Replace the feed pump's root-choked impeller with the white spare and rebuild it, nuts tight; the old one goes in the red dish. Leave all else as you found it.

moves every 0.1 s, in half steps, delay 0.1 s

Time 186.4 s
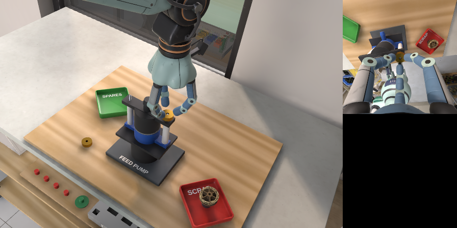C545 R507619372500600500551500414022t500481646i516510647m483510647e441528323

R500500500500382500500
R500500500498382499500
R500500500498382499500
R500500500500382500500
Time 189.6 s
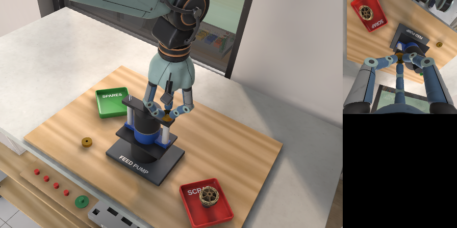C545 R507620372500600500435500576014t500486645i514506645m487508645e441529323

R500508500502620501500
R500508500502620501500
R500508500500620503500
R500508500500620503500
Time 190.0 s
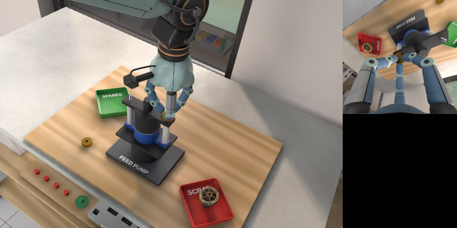C545 R507620372500600500529500596014t500485645i514506645m487507646e441529323

R500508500500622503500
R498508499499620502500
R498508499500620500500
R497508500502620501500
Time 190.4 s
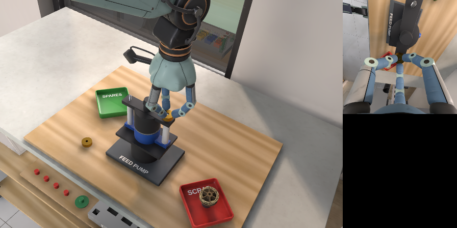C545 R507620372501600500593499536014t500486645i514506645m487508646e441529323

R497508500502618501500
R499508502500620503500
R499508502500620503500
R499508502502620501500
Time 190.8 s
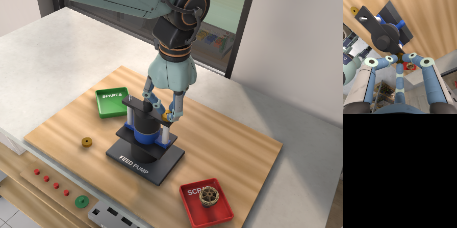C545 R507621372500600500592500460014t500486645i514506645m487508646e441529323

R498508503502620501500
R498508503502622501500
R498508503502622501500
R500508503502620501500
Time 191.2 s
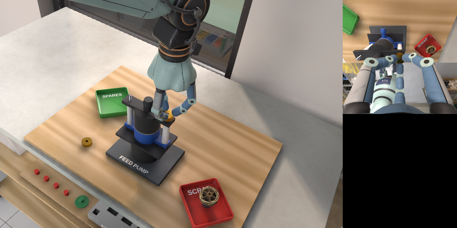C545 R507621372500600500525500403014t500486645i514506646m487508645e441529323

R500508503502618501500
R500508503502620501500
R500508503502612501500
R500508503502572501500
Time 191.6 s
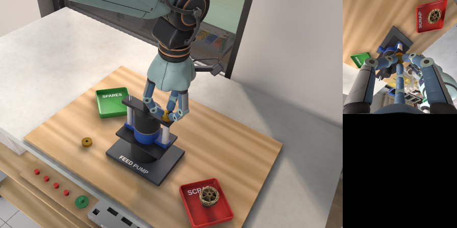C545 R507621372500600500442500418014t500486645i514506645m487508646e441529323

hold
R500508503500504500500
hold
hold
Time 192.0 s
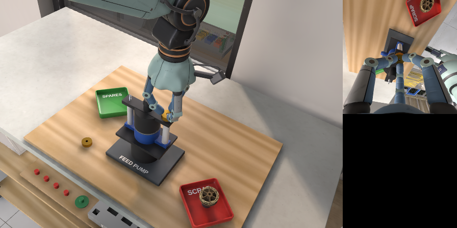C545 R507621372500600500434500425014t500486645i514506645m487508646e441529323

R500498503t500502499i493498497m506496497
R500490503500492500500t500498501i498501500m501499500
R500488503500450500500t500495502i502503501m497501501
R502492501500406500500m496502501
R500498500500386500500
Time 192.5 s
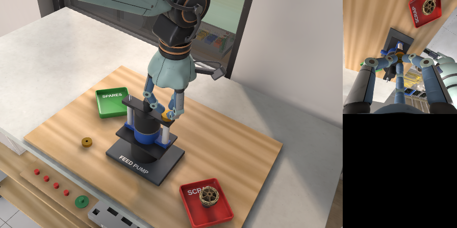C545 R507619372500600500455500411016t500483646i514508646m487508646e441529323

R500500500500382500500
R500500500501382498500
R500500500501382498500
R500500500498380499500
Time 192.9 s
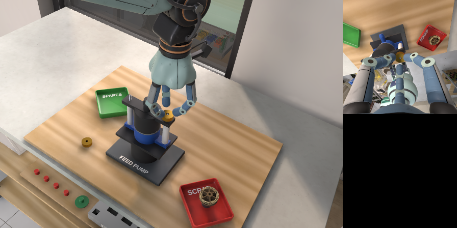C545 R507619372500600500551500414022t500481647i516509646m483510647e441528323

R500500500498382499500
R500500500500382500500
R500500500500380500500
R500500500498382499500
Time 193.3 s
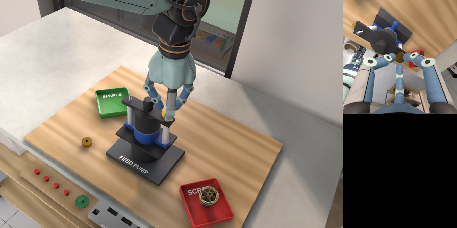C545 R507619372500600500599500487022t500481647i516509646m483510647e441528323

R500500500498382499500
R500500500500384500500
R500500500500382500500
R500500500498382499500
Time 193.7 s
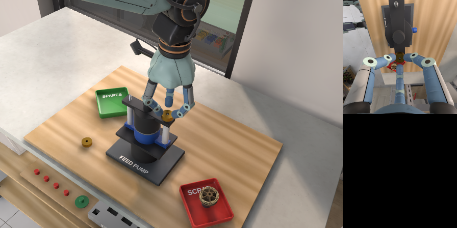C545 R507619372500600500580500561022t500481647i516509646m483510647e441528323

R500500500498382499500
R500500500498382499500
R500500500498380499500
R500500500500382500500
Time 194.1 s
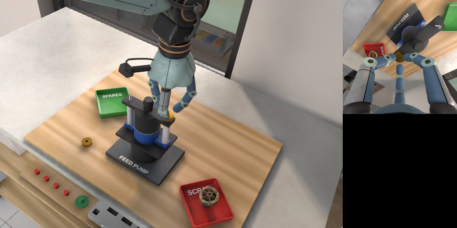C545 R507619372500600500502500600022t500481647i516509646m483510647e441528323

R500500500500382500500
R500500500498382499500
R500500500498382499500
R500500500498382499500
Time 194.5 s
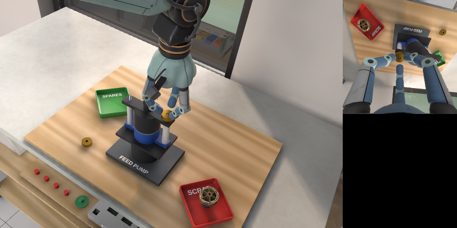C545 R507619372500600500417500555022t500481647i516509646m483510647e441528323

R500502500500382500500
R500500500500382500500
R502500501498388499500
R500500500498432499500
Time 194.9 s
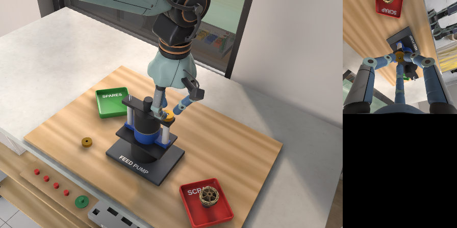C545 R507619372500600500402500481022t500481647i516509646m483510647e441529323

R500500500500476500500
R500500500
hold
R500502500t500501500i499500500m501499500
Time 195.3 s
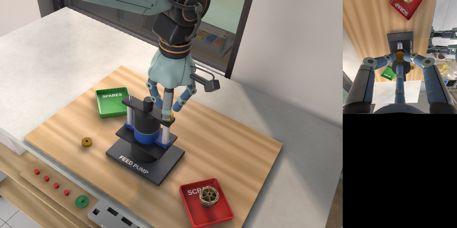C545 R507619372500600500408500461022t500481647i516509646m483510647e441529323

R500510500t500505498i495497498m505497498
R500518500500508500500t500501500i499500500m501500500
R500514500500550500500t500504498i496498498m504498498
R500508500502594501500t500505498i493496497m507496497
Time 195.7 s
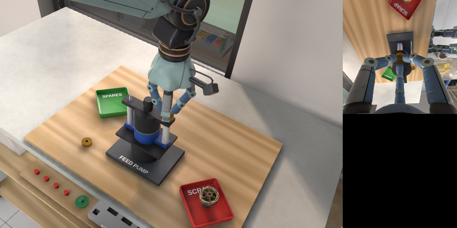C545 R507621372500600500401500486016t500484646i514507645m486509646e441529323

R499508502502614501500t500508496i490495495m510494495
R502508501500620500500t500506498i490496496
R502508501500620500500
R502508501502620501500
